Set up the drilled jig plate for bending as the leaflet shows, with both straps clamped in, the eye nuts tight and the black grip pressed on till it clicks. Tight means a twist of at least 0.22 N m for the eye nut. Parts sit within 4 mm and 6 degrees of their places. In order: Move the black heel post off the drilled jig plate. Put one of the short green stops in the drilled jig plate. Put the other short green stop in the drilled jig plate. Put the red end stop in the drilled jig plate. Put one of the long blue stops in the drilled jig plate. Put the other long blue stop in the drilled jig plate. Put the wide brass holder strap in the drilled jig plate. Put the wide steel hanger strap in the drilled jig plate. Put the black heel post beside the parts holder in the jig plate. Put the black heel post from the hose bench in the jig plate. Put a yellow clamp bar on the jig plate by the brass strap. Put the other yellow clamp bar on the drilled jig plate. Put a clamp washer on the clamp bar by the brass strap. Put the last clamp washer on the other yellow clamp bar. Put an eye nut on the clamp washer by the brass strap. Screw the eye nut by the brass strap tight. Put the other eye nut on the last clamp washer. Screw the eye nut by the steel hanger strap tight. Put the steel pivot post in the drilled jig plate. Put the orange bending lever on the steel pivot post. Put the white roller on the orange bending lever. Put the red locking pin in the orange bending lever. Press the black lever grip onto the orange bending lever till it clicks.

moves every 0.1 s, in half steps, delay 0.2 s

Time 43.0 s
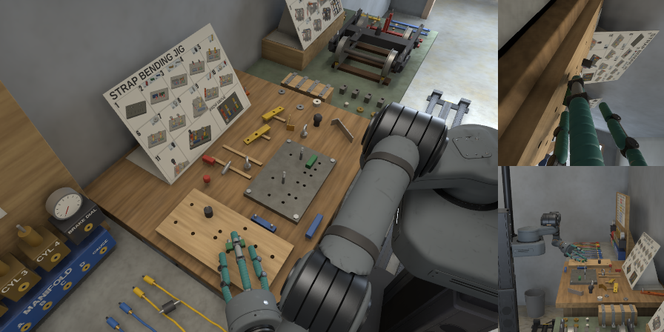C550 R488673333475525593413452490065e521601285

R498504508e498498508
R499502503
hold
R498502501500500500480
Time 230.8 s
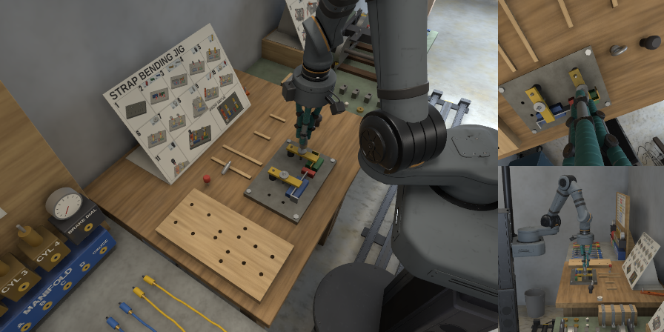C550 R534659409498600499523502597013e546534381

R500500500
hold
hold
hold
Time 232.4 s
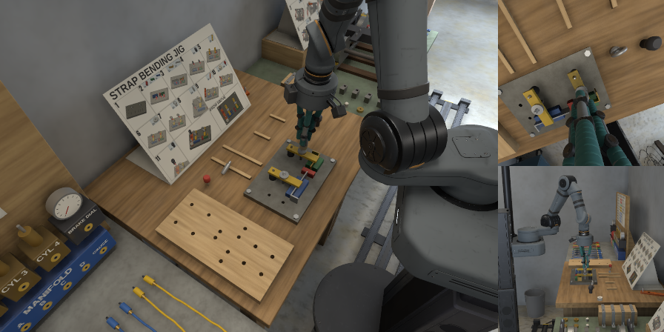C550 R534660409496600500523501597013e547535382

hold
hold
R498500501
R497502499
hold
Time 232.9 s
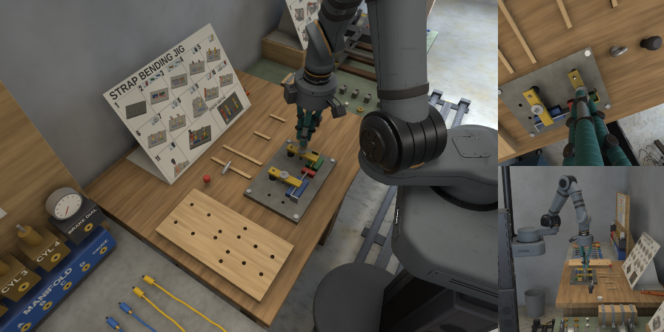C550 R534660409496600500523501597013e547535382

hold
R499504498
R502504499
R503502501
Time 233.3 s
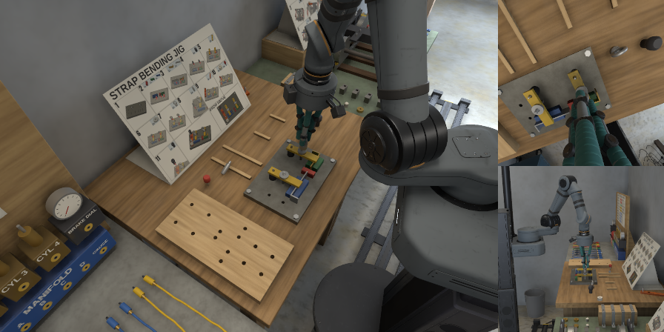C550 R534660409496600500523501597013e547535382

hold
R501502502
R499504503
R498504501
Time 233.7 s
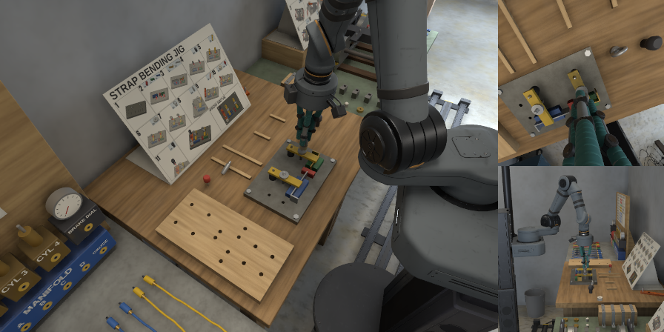C550 R534660409496600500524501597013e547535382

hold
hold
hold
hold
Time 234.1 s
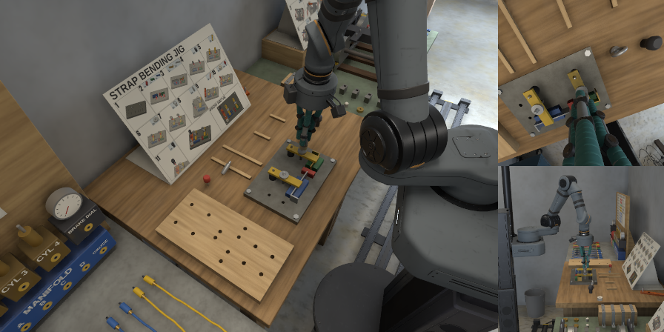C550 R534660409496600500523501597013e547535382

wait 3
R499506503
R501506502
R500504500
R499504498
hold
R497506499
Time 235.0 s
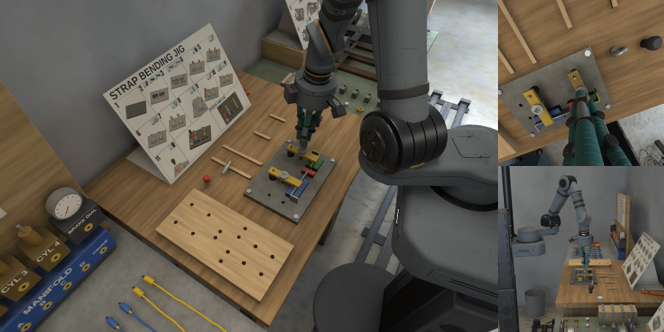C550 R534660409496600500524501597013e547535382

hold
R494504499
R496504501
R498504504
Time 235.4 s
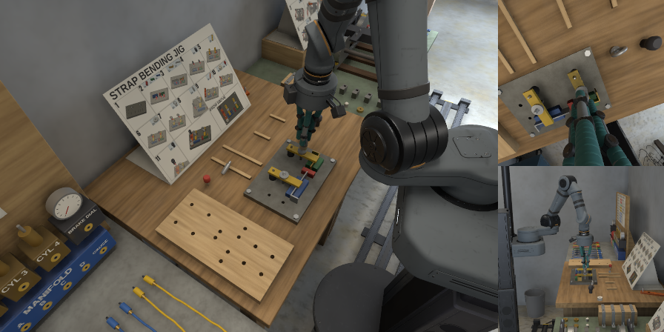C550 R534660409496600500524501597013e546535382

R501502502
R500502500
R500504500
R500504500500498500500
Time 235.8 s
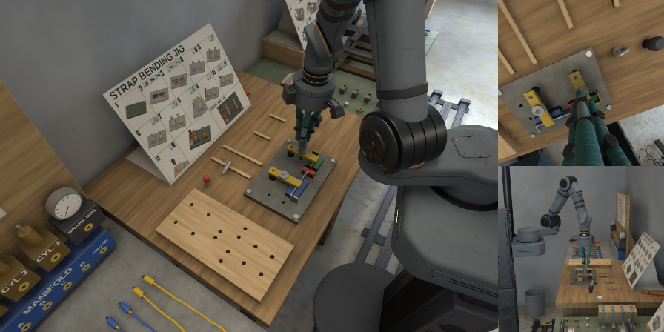C550 R533661409496600500523501597013e546536383

R500504500
R498504501501500502500
R498506501
R500508500
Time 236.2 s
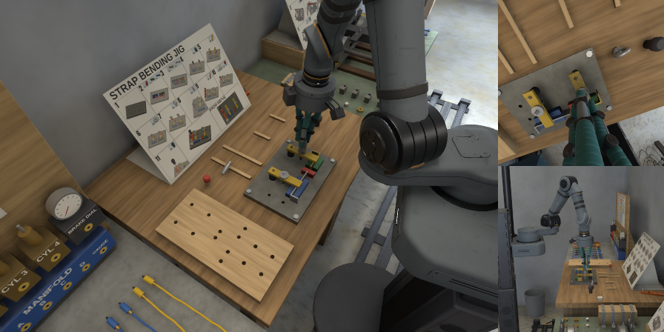C550 R534662409496600500523501597013e546536383

hold
hold
R500506500498500501500
R499504498
hold
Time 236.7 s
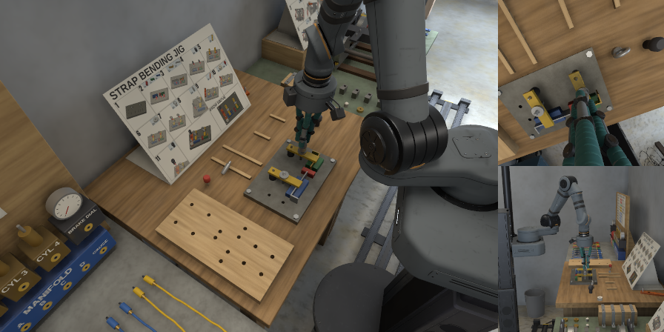C550 R534662409495600500523501597013e546536383

R500500500
hold
hold
hold
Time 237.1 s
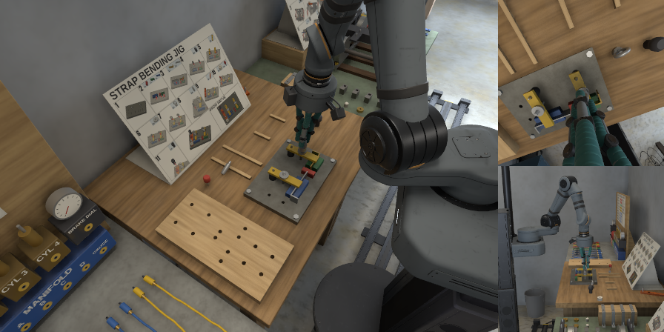C550 R534662409495600500523501597013e547536383

hold
R501500502498524494500
R504500502498552489500
R505500504499580491500
R505500504499602496500
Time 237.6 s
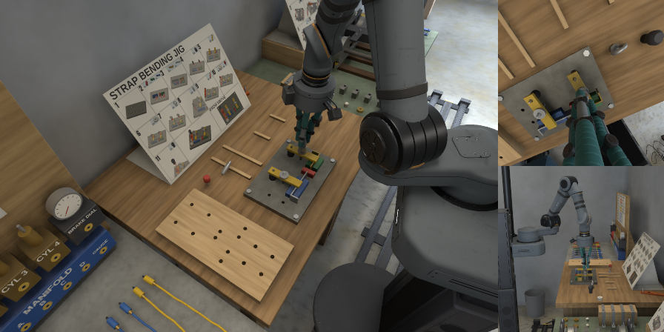C550 R534662409499600500541501591013e545536383

R505500504501612497500
R503500505499614498500
R504500502499614498500
R502500503499614498500
